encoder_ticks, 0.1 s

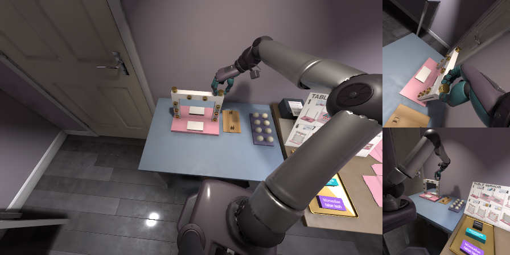R joints 14 41 46 74 9 70 -86, 530 228 263, 0 0 -100, -28 96 0, 22, tips 14 26 125, 24 63 126, 7 63 126, -9 40 66, -21 39 60. Torso joints 634. Base. Camera 7 179 746, 49 19 -85, 36 -93 0
2206,2520,2576,2889,2145,2847,1069,22,14,26,125,24,63,126,7,63,126,-9,40,66,-21,39,60,634,0,0,2048

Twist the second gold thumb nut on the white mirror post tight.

2219,2365,2504,3082,2224,2548,1358,5,17,43,120,23,57,124,6,57,122,-9,40,63,-20,39,57,634,0,0,2048
